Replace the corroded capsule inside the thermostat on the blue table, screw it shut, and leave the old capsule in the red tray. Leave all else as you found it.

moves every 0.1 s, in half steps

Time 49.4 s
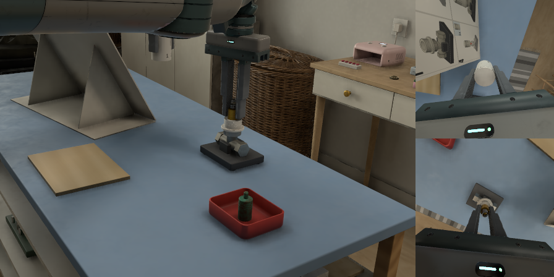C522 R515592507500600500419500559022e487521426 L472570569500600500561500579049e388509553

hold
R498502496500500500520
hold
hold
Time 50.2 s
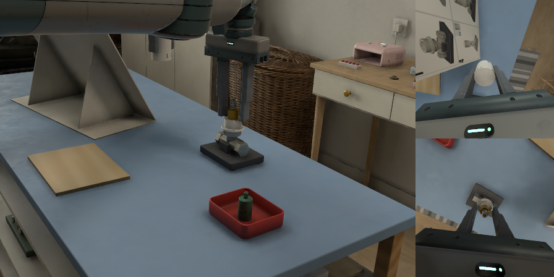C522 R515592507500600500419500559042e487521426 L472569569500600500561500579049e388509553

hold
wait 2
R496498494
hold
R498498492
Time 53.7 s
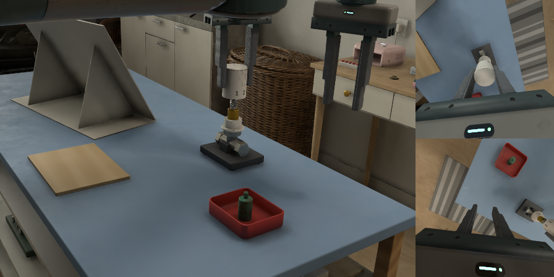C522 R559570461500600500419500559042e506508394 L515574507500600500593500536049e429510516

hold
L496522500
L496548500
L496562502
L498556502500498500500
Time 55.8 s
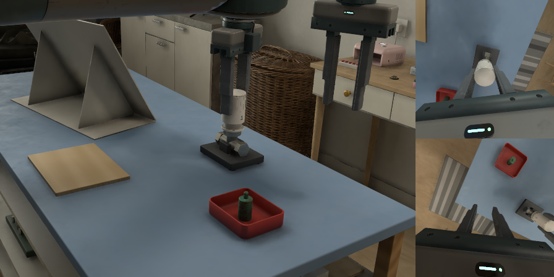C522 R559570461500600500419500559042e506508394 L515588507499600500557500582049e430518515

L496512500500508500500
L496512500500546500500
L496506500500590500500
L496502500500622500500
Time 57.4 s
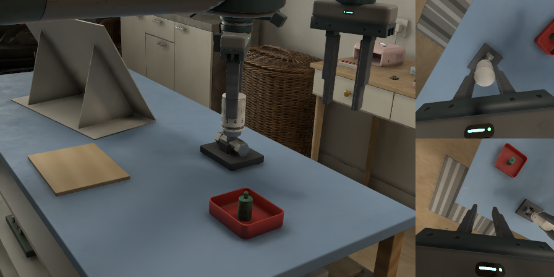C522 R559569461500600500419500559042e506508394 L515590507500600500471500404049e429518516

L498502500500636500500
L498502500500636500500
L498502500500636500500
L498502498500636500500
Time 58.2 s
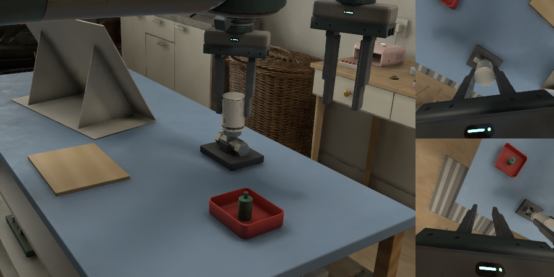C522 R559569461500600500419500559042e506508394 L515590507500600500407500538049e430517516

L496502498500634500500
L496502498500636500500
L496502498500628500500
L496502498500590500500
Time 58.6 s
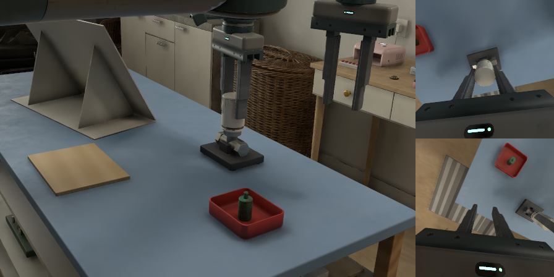C522 R559570461500600500419500559042e506508394 L515590507500600500462500593049e430517516

L496502498500546500500
hold
hold
hold
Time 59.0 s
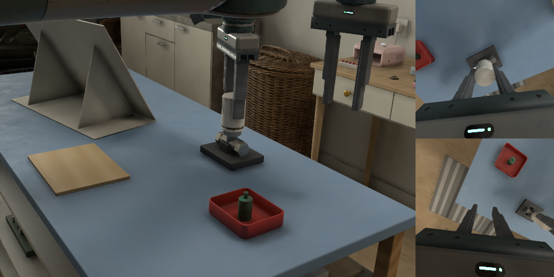C522 R559570461500600500419500559042e506508394 L515590507500600500473500596049e430517516

L496502500500500500515
hold
hold
hold
L496496498500492500500
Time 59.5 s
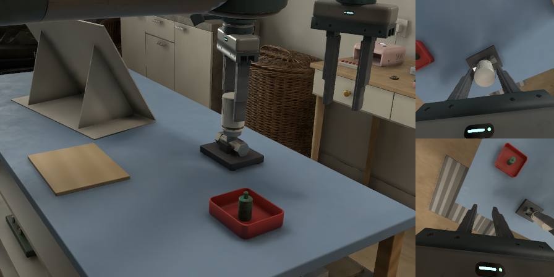C522 R559570461500600500419500559042e506508394 L515591507500600500473500596064e430517516

L496496498500452500500
L496496498500408500500
L496498500500376500500
L496498500500366500500
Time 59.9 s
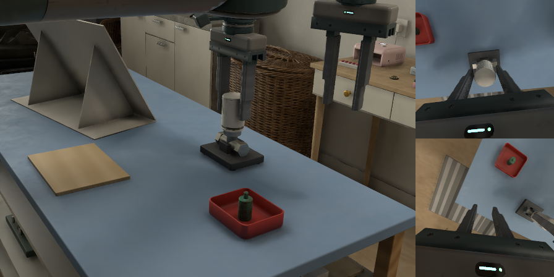C522 R559570461500600500419500559042e506508394 L515590507499600500434500575064e430517515

L496498500500362498500
L496498500500362498500
L496498500500362500500
L496498500500362500500
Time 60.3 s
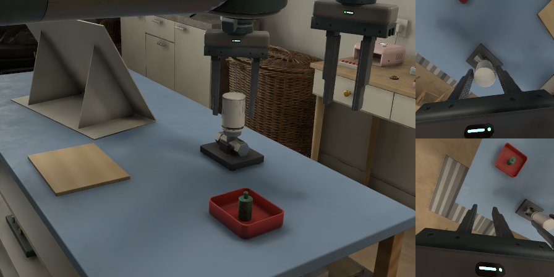C522 R559570461500600500419500559042e506508394 L515590507500600500400500500064e430517516

L498496498500362500500
L498496500502362500500
L496496500500362500500
L496498500500362500500
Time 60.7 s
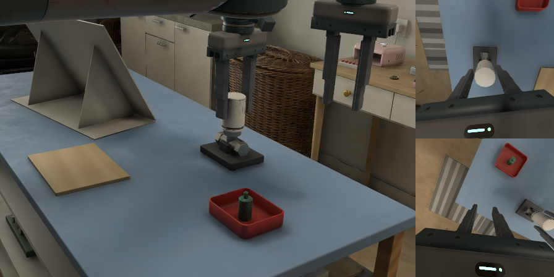C522 R559570461500600500419500559042e506508394 L515590507499600500435500424064e430517515

L496498500500362498500
L496498500502362500500
L496496500502362500500
L496496500500362500500
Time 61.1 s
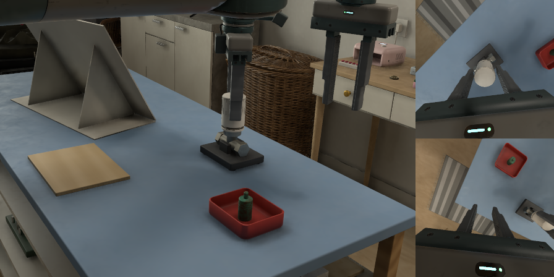C522 R559570461500600500419500559042e506508394 L515590507499600500514500401064e430518515

L496498500500362498500
L496498500500362500500
L496498500500362500500
L496496500500362500500
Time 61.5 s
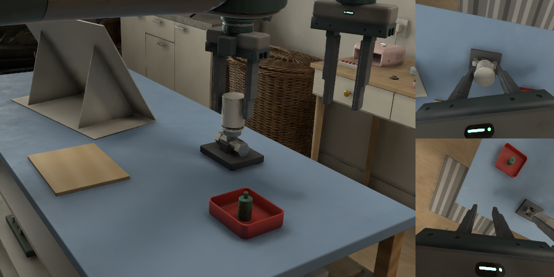C522 R559570461500600500419500559042e506508394 L515590507500600500584500446064e430518516

L496498498502370500500
L496498500502410500500
L496498498500456500460
L496498500500488500460
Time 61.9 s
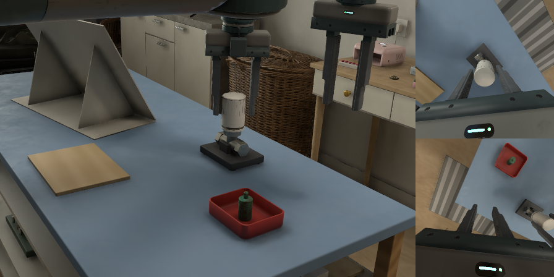C522 R559570461500600500419500559042e506508394 L515590507500600500600500503062e430518516

L496496500500498500460
L498498500500500500490
L498498500500508500490
L498498500500548500490
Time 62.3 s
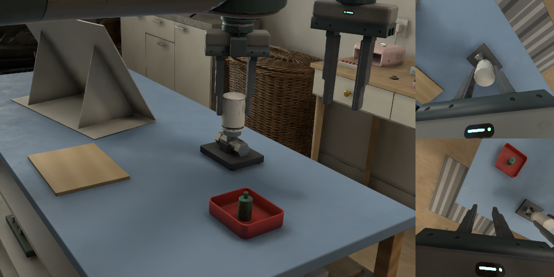C522 R559569461500600500419500559042e506508394 L515590507500600500600500501049e430518516

L496498500500594500500
L496498500500624500500
L496498500500636500500
L498498500500638500500
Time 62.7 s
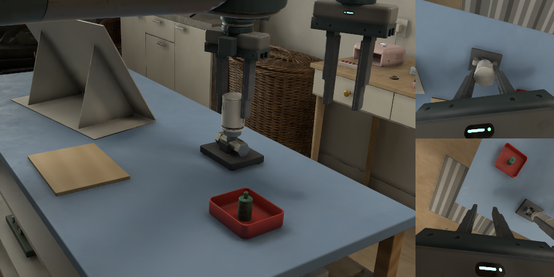C522 R559570461500600500419500559042e506508394 L515590507500600500574500433049e430518516

L498498500500638500500
L498498500500638500500
L498498500500638500500
L498498500500638500500
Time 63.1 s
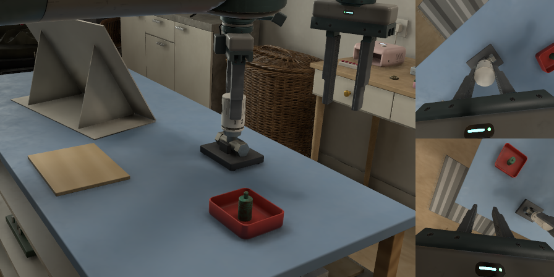C522 R559570461500600500419500559042e506508394 L515590507500600500498500400049e430517516

L498498500500638500500
L498498500500638502500
L498498500500638502500
L496498500500638502500
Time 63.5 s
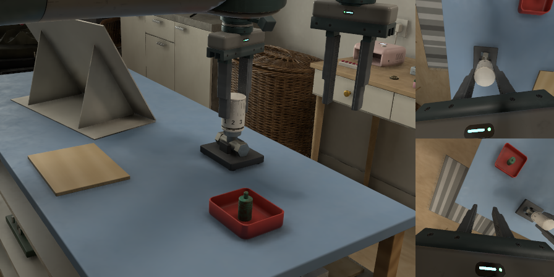C522 R559569461500600500419500559042e506508394 L515590507500600500423500436049e430517516

L496498500500638500500
L496498500500638502500
L496498500500638502500
L496498498500638500500
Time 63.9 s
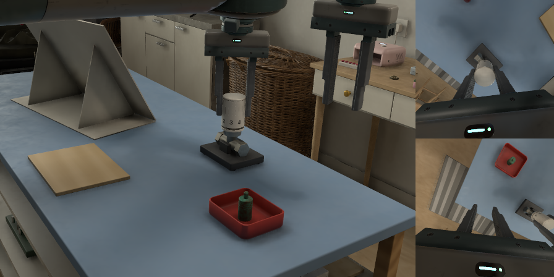C522 R559570461500600500419500559042e506508394 L515590507500600500401500516049e429517516

L496498498500638500500
L496498498500638500500
L496498500500638500500
L496498500500630500500
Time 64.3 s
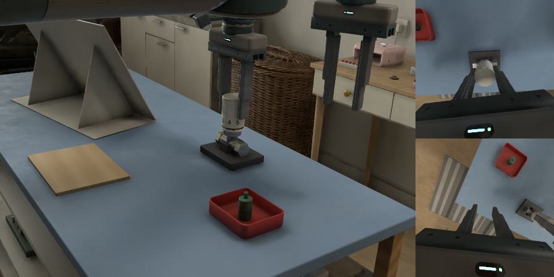C522 R559570461500600500419500559042e506508394 L515590507500600500447500585049e430517516

L496498500500590500500
hold
hold
L496498500500502500500
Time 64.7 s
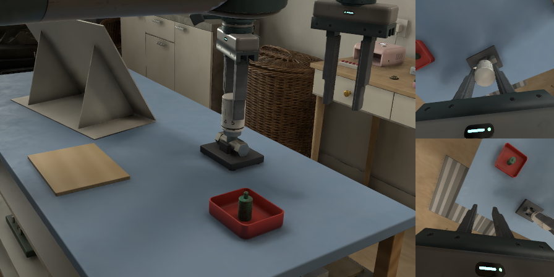C522 R559570461500600500419500559042e506508394 L515590507500600500473500596049e430517516

hold
hold
L496498500500500500515
hold
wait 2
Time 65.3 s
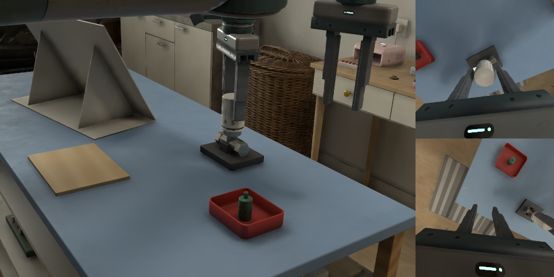C522 R559570461500600500419500559042e506508394 L515590507500600500473500596064e430517516

L496498498500492500500
L496498498502454500500
L496498500502408500500
L498498500500376500500
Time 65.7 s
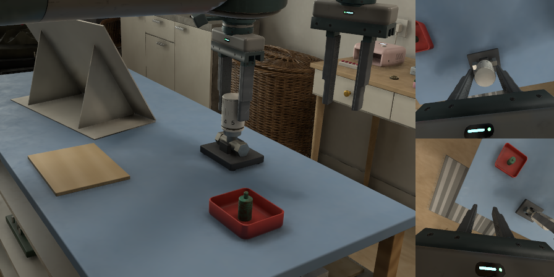C522 R559570461500600500419500559042e506508394 L515591507500600500442499582064e430517516

L498496500500364500500
L496498500500362500500
L496498498500362500500
L496498500500362498500
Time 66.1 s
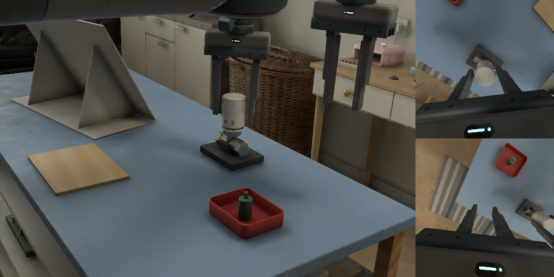C522 R559570461500600500419500559042e506508394 L515590507499600500401499510064e430517515

L496496500500362498500
L496496500500362500500
L496496500500362500500
L496498498500362500500
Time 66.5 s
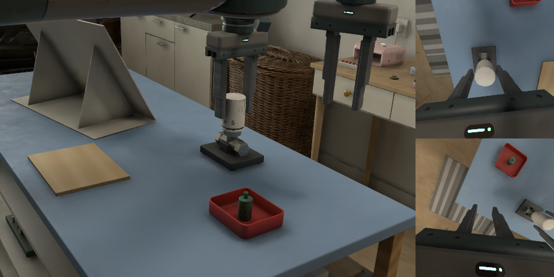C522 R559570461500600500419500559042e506508394 L515590507499600500427499432064e430517515

L496498498502364500500
L496498500502364500500
L496498500500362500500
L496498500500362498500
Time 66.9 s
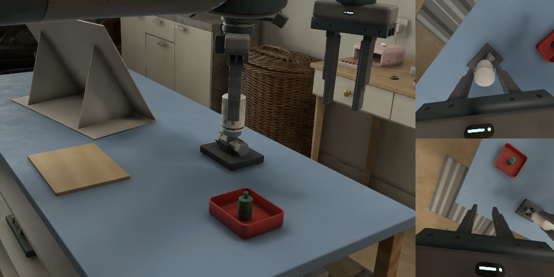C522 R559570461500600500419500559042e506508394 L515590507499600500503500400064e430517515

L496498500500362498500
L496498500502362500500
L496496500500362500500
L498498498500362500500
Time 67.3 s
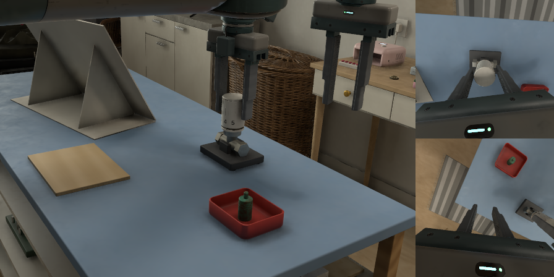C522 R559570461500600500419500559042e506508394 L515590507500600500577500437064e430517516

L496498500500362500500e509514488
L496498500502370500500
L496498500502410500500
L496496500500454500460
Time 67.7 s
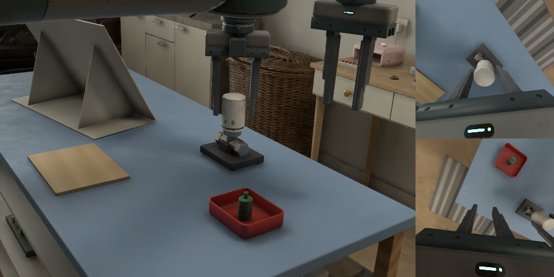C522 R559570461500600500419500559042e506508394 L515590507500600500600500501064e430519515

L496496500500486500460
L496498500500498500460
L496498500500502500490
L498498500500510500490
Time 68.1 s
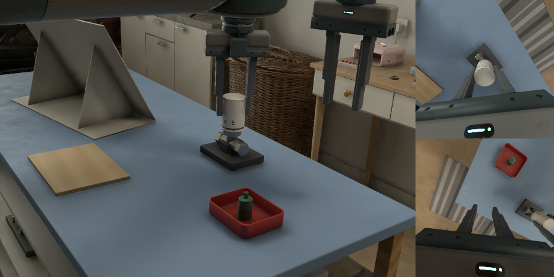C522 R559570461500600500419500559042e506508394 L515590507500600500600500504049e430519516

L496498500500548500490
L496498500500592500500
L498498500500624500500
L498498500500636500500
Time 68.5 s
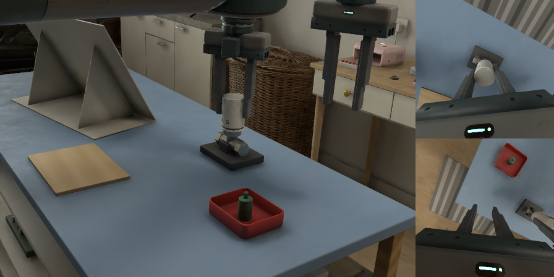C522 R559570461500600500419500559042e506508394 L515590507500600500587500450049e430519516

L498498500500638500500
L498498500500638500500
L498498500500638500500
L498498500500638500500
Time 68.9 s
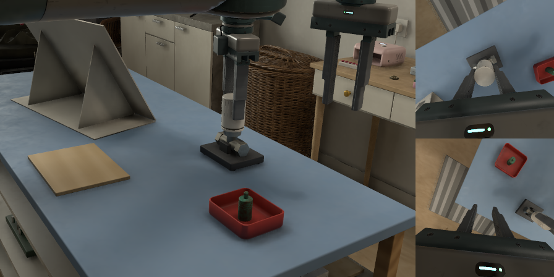C522 R559570461500600500419500559042e506508394 L515590507500600500519500402049e430518516

L498498500500638500500
L498498500500638500500
L498498500500638500500
L498498500500638500500
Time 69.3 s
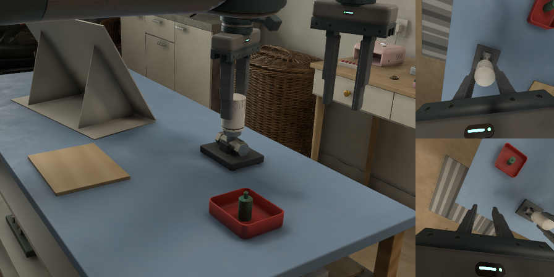C522 R559570461500600500419500559042e506508394 L515590507500600500439500421049e429518516

L498498498500636502500
L498498498500636502500
L498498498500638502500
L496498498500638502500
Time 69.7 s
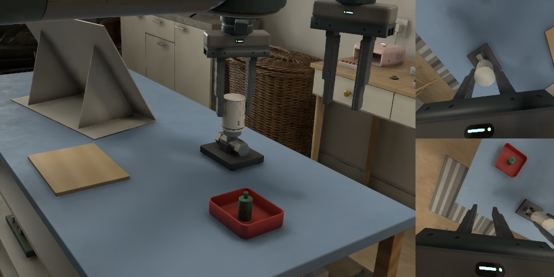C522 R559570461500600500419500559042e506508394 L515591507500600500400500494049e429518516

L496498498500638502500
L496498500500638502500
L496498498500638502500
L496498498500638502500
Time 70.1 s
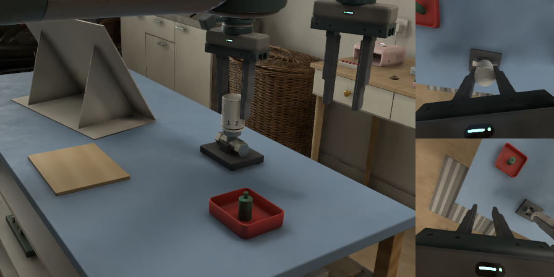C522 R559570461500600500419500559042e506508394 L515591507500600500430500571049e429517516

L496498498500630502500
L496498500500592500500
hold
L496498500
